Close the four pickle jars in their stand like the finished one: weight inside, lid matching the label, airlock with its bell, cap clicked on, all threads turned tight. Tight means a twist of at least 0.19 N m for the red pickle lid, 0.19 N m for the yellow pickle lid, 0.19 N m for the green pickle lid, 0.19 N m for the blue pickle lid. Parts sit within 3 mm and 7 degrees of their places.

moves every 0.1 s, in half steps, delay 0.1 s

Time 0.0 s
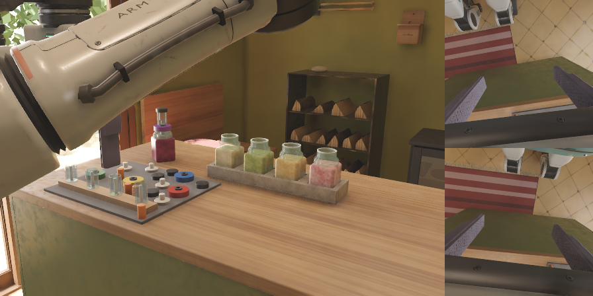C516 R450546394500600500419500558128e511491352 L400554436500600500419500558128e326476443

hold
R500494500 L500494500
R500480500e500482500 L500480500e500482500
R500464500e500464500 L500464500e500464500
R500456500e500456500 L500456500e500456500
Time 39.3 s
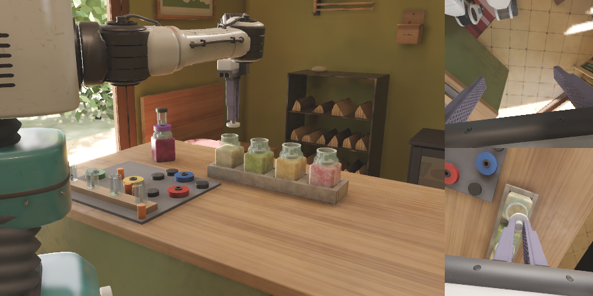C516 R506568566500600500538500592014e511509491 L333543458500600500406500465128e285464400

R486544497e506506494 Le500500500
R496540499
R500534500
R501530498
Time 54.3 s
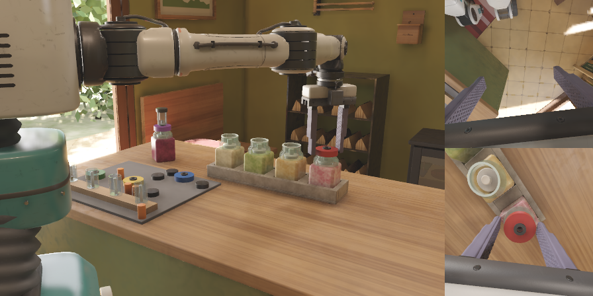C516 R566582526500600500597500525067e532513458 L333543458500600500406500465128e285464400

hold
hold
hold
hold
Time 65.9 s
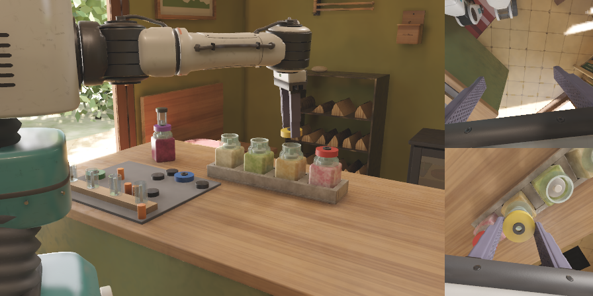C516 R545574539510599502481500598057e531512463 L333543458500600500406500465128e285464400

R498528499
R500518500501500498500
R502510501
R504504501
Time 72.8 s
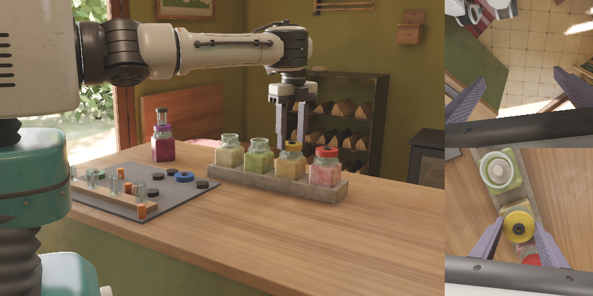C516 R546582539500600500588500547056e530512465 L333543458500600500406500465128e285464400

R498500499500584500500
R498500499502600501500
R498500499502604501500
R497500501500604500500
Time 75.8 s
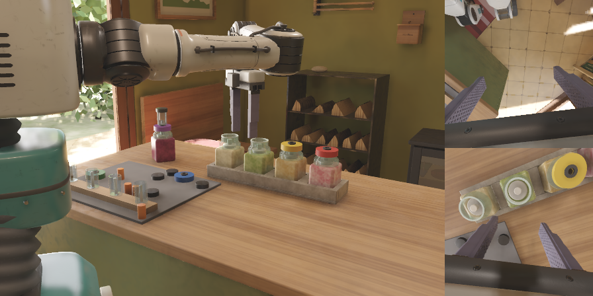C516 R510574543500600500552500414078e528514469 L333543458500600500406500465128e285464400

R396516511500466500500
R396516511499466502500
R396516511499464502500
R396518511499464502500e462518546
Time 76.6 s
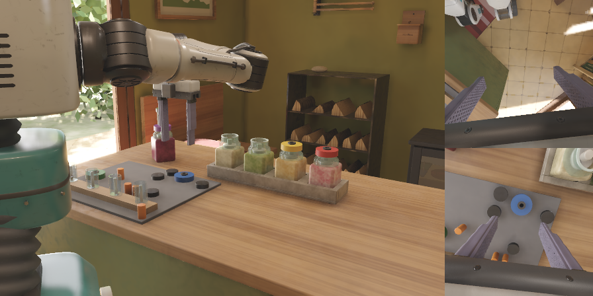C516 R464582548500600500589500454078e512525489 L333543458500600500406500465128e285464400

R398522512500464500500
R398524512500466500500
R398526512502466501500
R398526512502464501500
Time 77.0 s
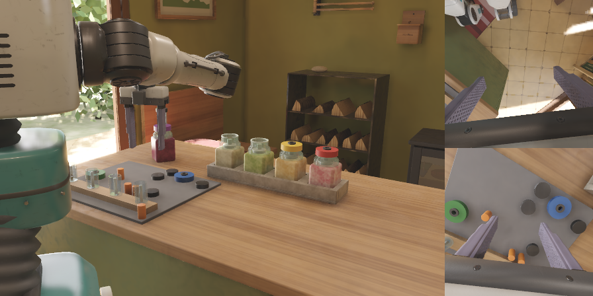C516 R441587551500600499598499479078e497529499 L333543458500600500406500465128e285464400

R399526510500464500500
R399530510500466500500
R400532513501466503500
R405532510501466503500
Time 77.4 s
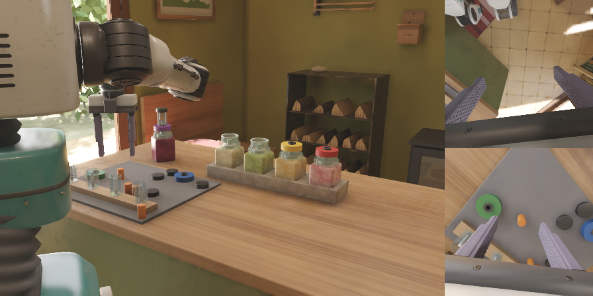C516 R419593553501600499600499506078e479533506 L333543458500600500406500465128e285464400

R424532509502472501500
R447530506502478501500
R473518503
R491506501
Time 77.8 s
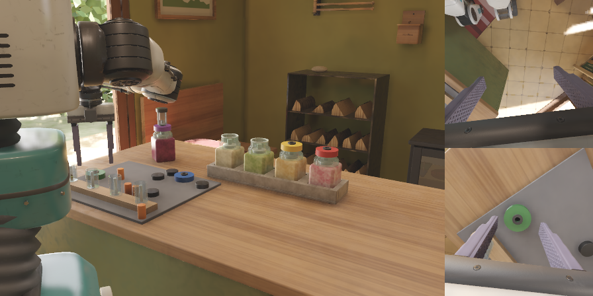C516 R404600555500600500597500526078e463534509 L332543458500600500406500465128e285464400

hold
hold
R502516501
R502532501
R502538501
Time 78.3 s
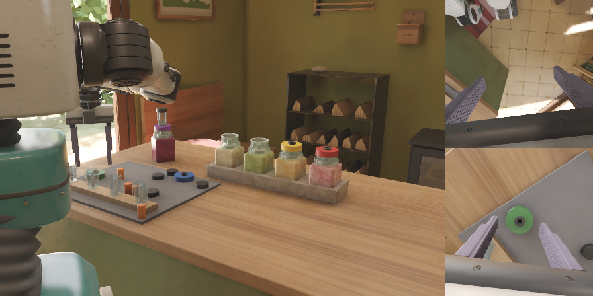C516 R404601555500600500597500526078e462535508 L333543458500600500406500465128e285464400

R500534500
R500526500
R500516500
hold
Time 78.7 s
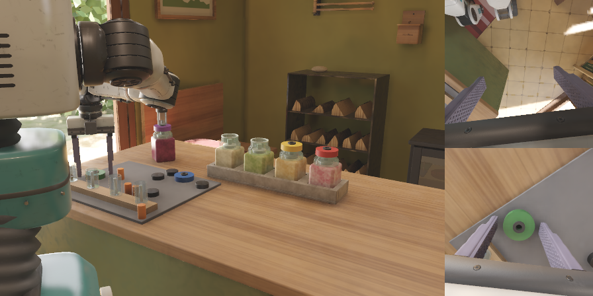C516 R404609555500600500597500526078e462538508 L333543458500600500406500465128e285464400

hold
R500500500500498500472
hold
hold
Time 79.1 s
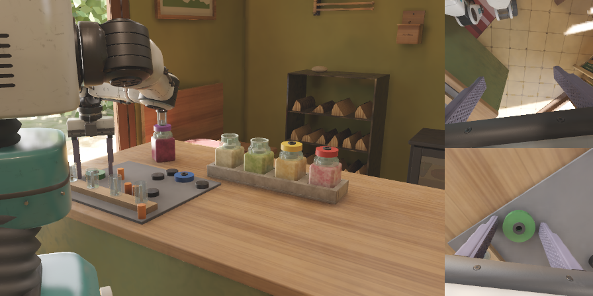C516 R404609555500600500596500526078e462538507 L333543458500600500406500465128e285464400

hold
hold
hold
hold
R500500500500500500504
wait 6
R504476499500494500500
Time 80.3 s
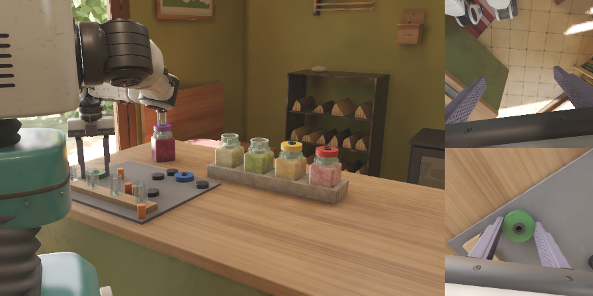C516 R404609555500600500596500526057e462538507 L333543458500600500406500465128e285464400

R515452499500486500500
R540440500500476500500
R564440500500468500500
R579444499498466499500
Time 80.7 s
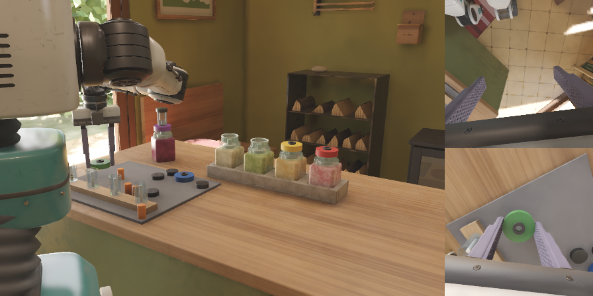C516 R410599555500600501592500540057e467535508 L332543458500600500406500465128e285464400

R588452498498464499500
R590458499498464499500
R592462497498464499500
R594466498500464500500
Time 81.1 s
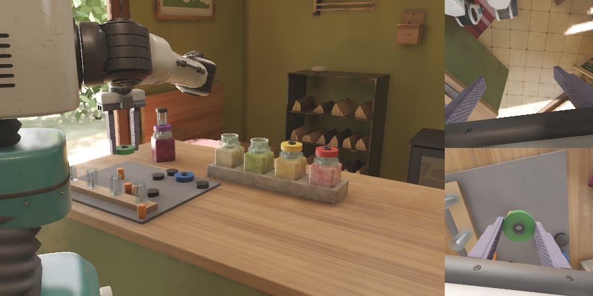C516 R429589555500600500578500563057e484529506 L333543458500600500406500465128e285464400

R594468498500462500500
R594470498498462499500
R596472499498464499500
R596474499500464500500
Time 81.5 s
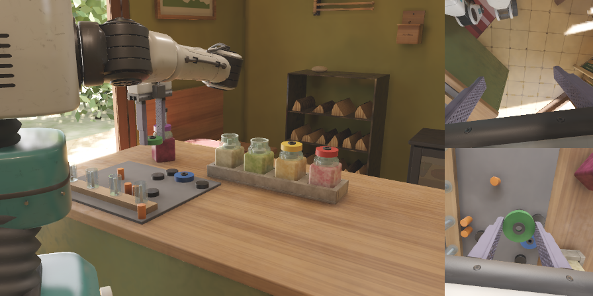C516 R450582554500600500557500582057e499525500 L333543458500600500406500465128e285464400

R596474499500464500500
R596476499501462498500
R598478499499462497500
R598480499498464499500
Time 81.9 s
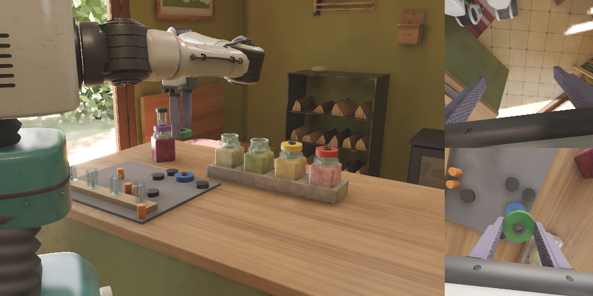C516 R472576554500600500531500595057e510521491 L333543458500600500406500465128e285464400

R596482499500464500500
R597482497501462498500
R599484498501462498500
R598486499500464500500
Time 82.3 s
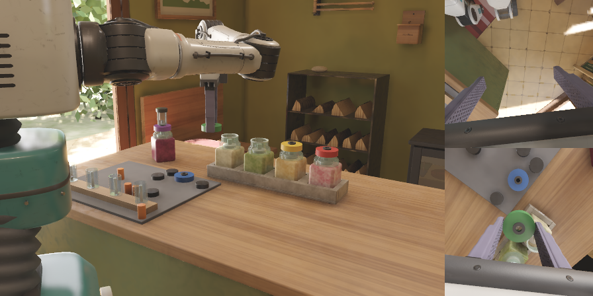C516 R493572553500600500503500600057e518518484 L333543458500600500406500465128e285464400

R598486499500464500500
R599488498501462498500
R597492497501464498500
R584494498501468498500
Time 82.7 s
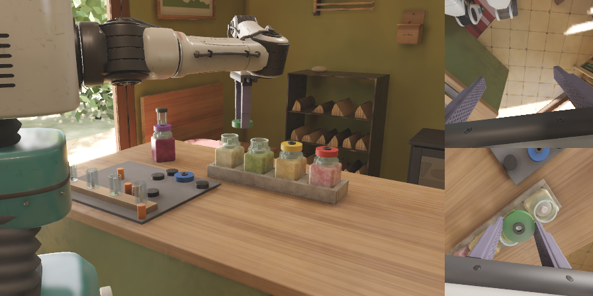C516 R515570553499600500476500597057e522516479 L333543458500600500406500465128e285464400

R564496500501476498500
R534500500501486498500
hold
R500500500
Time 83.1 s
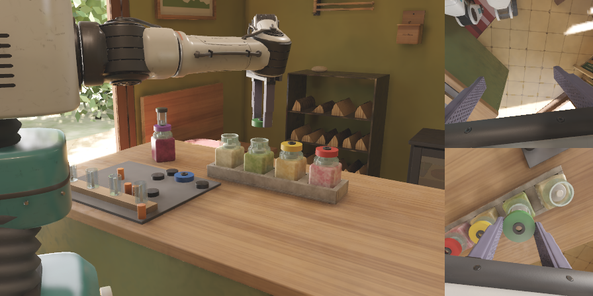C516 R526569552500600500461499592057e522515478 L333543458500600500406500465128e285464400

hold
R498502499501500498500
R491518497503500491500
R483532494506500483500
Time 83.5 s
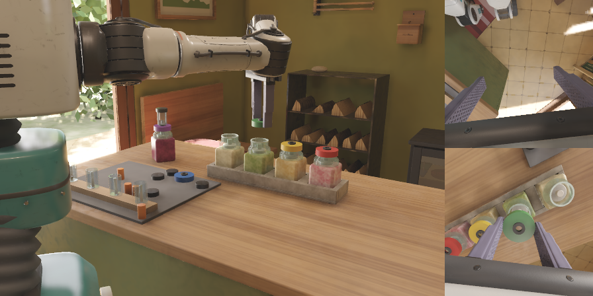C516 R526570552501600501462500592057e523515478 L333543458500600500406500465128e285464400

R485538495507500479500
R491536497509500482500
R496528499506500489500
R500518500
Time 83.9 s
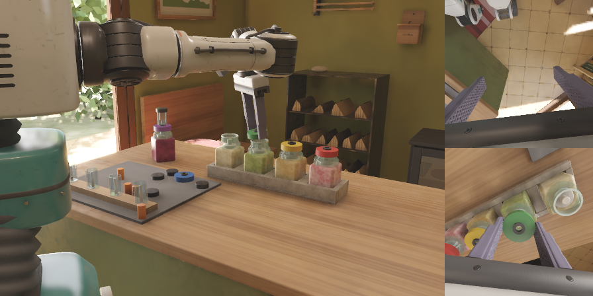C516 R523578551516599507461500592057e526515473 L333543458500600500406500465128e285464400

R504510501
R506504502
R506500502499500502500
R504500501498500506500
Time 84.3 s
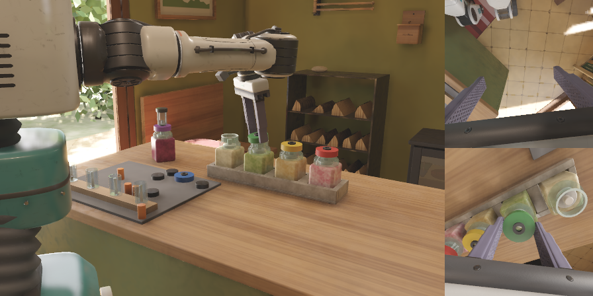C516 R524580552516598507462500592057e526515473 L333543458500600500406500465128e285464400

R502504501493500514500
R502510501490500522500
R499510502493500521500
R500508500496500511500
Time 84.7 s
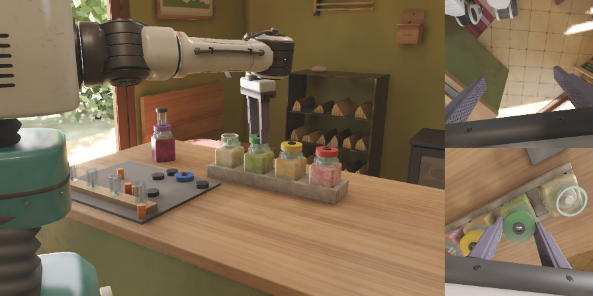C516 R525581552504600501462500592057e524516475 L333543458500600500406500465128e285464400

R498504499499500504500
hold
hold
R498502499499546502500
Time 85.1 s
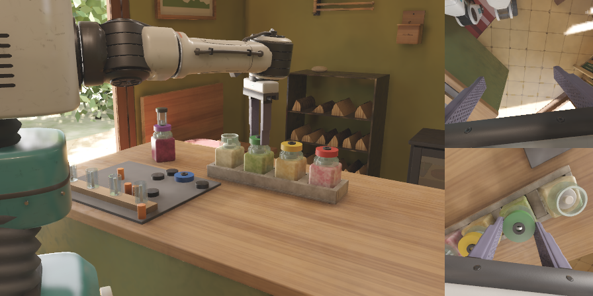C516 R525582552501600500462500592057e524517476 L333543458500600500406500465128e285464400

R498502499499592502500
R497502501500608500500
R497502501500608500500
R497502501502608501500
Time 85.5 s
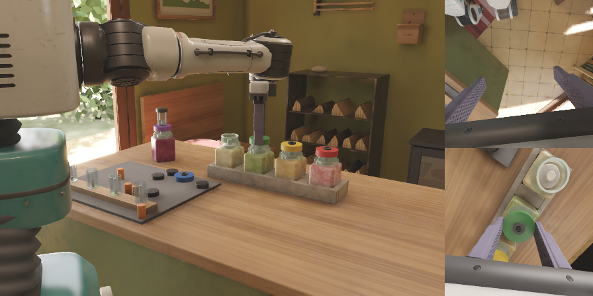C516 R525582552501600500525500597057e523517477 L333543458500600500406500465128e285464400

R498502499502608501500
R499502502502610501500e503494499
R499502502502610501500
R499502502502608501500
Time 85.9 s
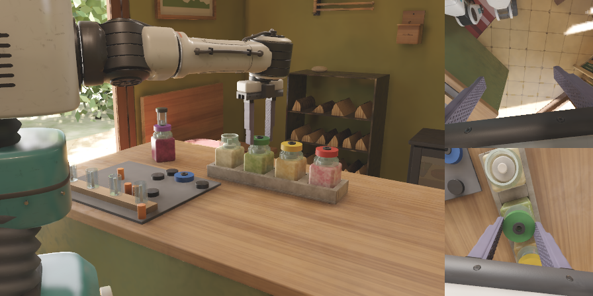C516 R525582552500600500589500547057e523517477 L333542458500600500406500465128e285464400

R497502501502608501500
R497502501500608500500
R499502502500608500500
R499502502502610501500
